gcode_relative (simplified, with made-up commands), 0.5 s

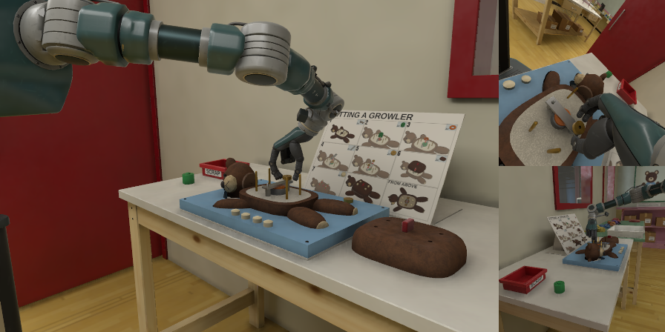R 527 -373 71, -2 -1 -100, 4 100 -1, 35, tips 15 22 124, 24 72 125, 6 72 125, -10 41 63, -21 40 58. Base. Camera -402 -799 308, 84 50 -20, 50 -86 -2

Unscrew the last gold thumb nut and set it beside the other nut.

G91 G1 X-0.6 Y1.3 Z-0.6 A-0.6 B-0.2 C-46.5 S34.9
M100 (ring) 0.0 0.0 1.1
M100 (little) -0.2 -0.3 1.3
